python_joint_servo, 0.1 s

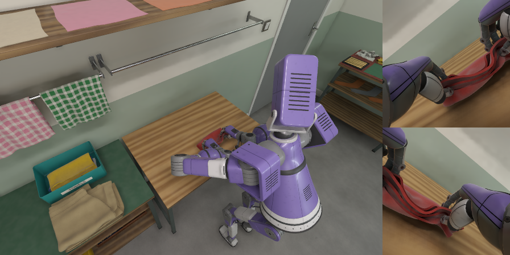R joints 55 42 -80 129 -27 -83 84, 429 -75 47, 45 1 -89, 89 3 45, 1, tips 18 43 122, 27 60 126, 4 59 126, -13 54 122. L joints 91 38 -120 131 -18 -94 111, 418 78 47, 45 -2 -89, -89 4 -45, 1, tips 21 -42 122, 24 -59 126, 5 -57 125, -12 -52 122. Torso joints 439. Base. Camera -84 598 1052, 52 -40 -75, -59 -81 2
right.servo_j([0.966, 0.727, -1.402, 2.257, -0.468, -1.447, 1.464])
right.gripper.move(0.001)
right.move_thumb(0.018, 0.043, 0.122)
right.move_index(0.027, 0.060, 0.126)
right.move_middle(0.004, 0.059, 0.126)
right.move_ring(-0.013, 0.054, 0.122)
left.servo_j([1.580, 0.663, -2.103, 2.289, -0.306, -1.641, 1.945])
left.gripper.move(0.001)
left.move_thumb(0.021, -0.042, 0.122)
left.move_index(0.024, -0.059, 0.126)
left.move_middle(0.005, -0.057, 0.125)
left.move_ring(-0.012, -0.052, 0.122)
torso.move(0.439)
base.move(0.000, 0.000, 0.000)

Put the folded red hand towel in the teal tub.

right.servo_j([0.970, 0.728, -1.398, 2.260, -0.462, -1.448, 1.459])
right.gripper.move(0.000)
right.move_thumb(0.020, 0.074, 0.105)
right.move_index(0.020, 0.038, 0.116)
right.move_middle(0.004, 0.046, 0.119)
right.move_ring(-0.012, 0.053, 0.121)
left.servo_j([1.585, 0.665, -2.099, 2.293, -0.300, -1.639, 1.941])
left.gripper.move(0.000)
left.move_thumb(0.020, -0.071, 0.106)
left.move_index(0.020, -0.037, 0.115)
left.move_middle(0.005, -0.046, 0.119)
